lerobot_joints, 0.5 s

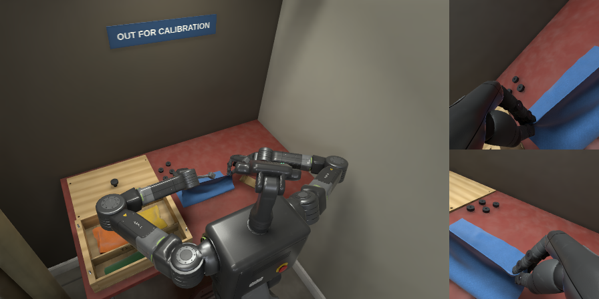R joints 62 69 -74 118 59 -39 56, 456 -206 941, 2 41 -91, 99 14 8, 0, tips 13 39 126, 24 47 125, 6 51 126, -10 43 56, -22 42 51. L joints 85 29 -94 114 41 -78 79, 468 30 954, 8 2 -100, -97 22 -8, 0, tips 15 -36 126, 25 -48 125, 8 -50 127, -10 -43 56, -22 -41 51. Torso joints 320. Base. Camera -318 369 2026, 59 -41 -69, -49 -87 9
{"right_j1.pos": 62.1, "right_j2.pos": 69.5, "right_j3.pos": -74.2, "right_j4.pos": 118.3, "right_j5.pos": 59.2, "right_j6.pos": -39.4, "right_j7.pos": 55.8, "right_grip.pos": 0, "right_thumb_x.pos": 13.2, "right_thumb_y.pos": 39.2, "right_thumb_z.pos": 125.5, "right_index_x.pos": 24.1, "right_index_y.pos": 46.9, "right_index_z.pos": 124.6, "right_middle_x.pos": 6.0, "right_middle_y.pos": 51.1, "right_middle_z.pos": 125.6, "right_ring_x.pos": -10.1, "right_ring_y.pos": 42.8, "right_ring_z.pos": 55.5, "right_little_x.pos": -21.8, "right_little_y.pos": 41.6, "right_little_z.pos": 50.7, "left_j1.pos": 84.8, "left_j2.pos": 28.8, "left_j3.pos": -93.8, "left_j4.pos": 114.3, "left_j5.pos": 40.7, "left_j6.pos": -77.9, "left_j7.pos": 78.9, "left_grip.pos": 0, "left_thumb_x.pos": 15.0, "left_thumb_y.pos": -36.3, "left_thumb_z.pos": 125.8, "left_index_x.pos": 24.9, "left_index_y.pos": -48.4, "left_index_z.pos": 125.1, "left_middle_x.pos": 7.7, "left_middle_y.pos": -49.9, "left_middle_z.pos": 126.6, "left_ring_x.pos": -10.1, "left_ring_y.pos": -42.6, "left_ring_z.pos": 55.7, "left_little_x.pos": -21.9, "left_little_y.pos": -41.5, "left_little_z.pos": 51.1, "t1.pos": 319.5, "forward.pos": 0.0, "left.pos": 0.0, "turn_left.pos": 0.0}

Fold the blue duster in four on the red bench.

{"right_j1.pos": 64.1, "right_j2.pos": 62.3, "right_j3.pos": -75.1, "right_j4.pos": 108.9, "right_j5.pos": 63.8, "right_j6.pos": -43.2, "right_j7.pos": 50.9, "right_grip.pos": 0, "right_thumb_x.pos": 16.1, "right_thumb_y.pos": 58.5, "right_thumb_z.pos": 119.0, "right_index_x.pos": 21.7, "right_index_y.pos": 40.2, "right_index_z.pos": 122.0, "right_middle_x.pos": 5.4, "right_middle_y.pos": 43.4, "right_middle_z.pos": 121.6, "right_ring_x.pos": -10.3, "right_ring_y.pos": 43.0, "right_ring_z.pos": 55.2, "right_little_x.pos": -21.2, "right_little_y.pos": 41.2, "right_little_z.pos": 51.4, "left_j1.pos": 84.0, "left_j2.pos": 27.2, "left_j3.pos": -94.6, "left_j4.pos": 104.5, "left_j5.pos": 44.9, "left_j6.pos": -71.9, "left_j7.pos": 72.9, "left_grip.pos": 0, "left_thumb_x.pos": 16.1, "left_thumb_y.pos": -57.1, "left_thumb_z.pos": 118.7, "left_index_x.pos": 21.8, "left_index_y.pos": -40.9, "left_index_z.pos": 122.6, "left_middle_x.pos": 5.5, "left_middle_y.pos": -40.2, "left_middle_z.pos": 121.4, "left_ring_x.pos": -10.7, "left_ring_y.pos": -42.1, "left_ring_z.pos": 56.0, "left_little_x.pos": -21.5, "left_little_y.pos": -41.4, "left_little_z.pos": 51.2, "t1.pos": 320.7, "forward.pos": 0.1, "left.pos": -0.1, "turn_left.pos": 0.0}
